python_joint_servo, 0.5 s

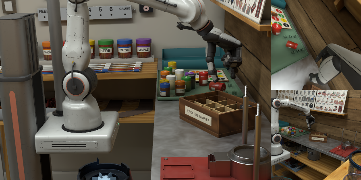R joints 6 -2 110 12 45 -62, 616 8 118, 8 -12 -99, 88 47 2, 35, tips 22 27 177, 22 105 178, 9 62 105, -14 57 94, -30 55 84. Torso joints 368. Base. Camera 410 -1591 509, -8 96 -26, 100 7 -4
arm.servo_j([0.101, -0.039, 1.915, 0.209, 0.778, -1.085])
arm.gripper.move(0.035)
arm.move_thumb(0.022, 0.027, 0.177)
arm.move_index(0.022, 0.105, 0.178)
arm.move_middle(0.009, 0.062, 0.105)
arm.move_ring(-0.014, 0.057, 0.094)
arm.move_little(-0.030, 0.055, 0.084)
torso.move(0.368)
base.move(0.000, 0.000, 0.000)

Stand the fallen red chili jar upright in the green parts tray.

arm.servo_j([-0.093, 0.053, 1.826, 0.254, 0.788, -1.279])
arm.gripper.move(0.025)
arm.move_thumb(0.022, 0.030, 0.177)
arm.move_index(0.022, 0.100, 0.178)
arm.move_middle(0.008, 0.062, 0.105)
arm.move_ring(-0.015, 0.057, 0.094)
arm.move_little(-0.029, 0.055, 0.084)
